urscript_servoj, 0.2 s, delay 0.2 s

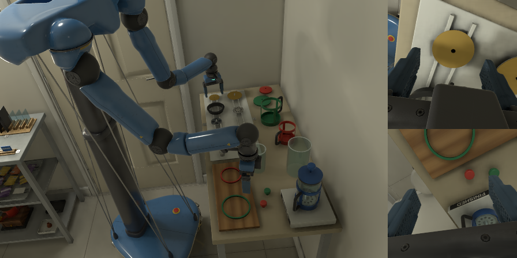R joints -2 30 77 0 -107 2, 607 -197 193, 0 0 -100, 0 100 0, 94. L joints 60 9 81 0 -90 58, 288 571 44, 0 0 -100, 89 46 0, 85. Torso joints 845. Base. Camera 741 -1016 1136, -28 72 -63, 96 26 -12
servoj([-0.0366, 0.5229, 1.3492, -0.0003, -1.8723, 0.0368]) # right
rq_move(0) # right
servoj([1.0423, 0.1587, 1.4215, 0.0035, -1.5787, 1.0050]) # left
rq_move(24) # left
set_torso([0.845])
set_base([0.000, 0.000, 0.0000])

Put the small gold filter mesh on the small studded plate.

servoj([-0.0359, 0.5222, 1.3504, 0.0001, -1.8727, 0.0362]) # right
servoj([1.0531, 0.1784, 1.3208, 0.0033, -1.4972, 0.9941]) # left
rq_move(33) # left
set_base([0.000, 0.000, -0.0001])
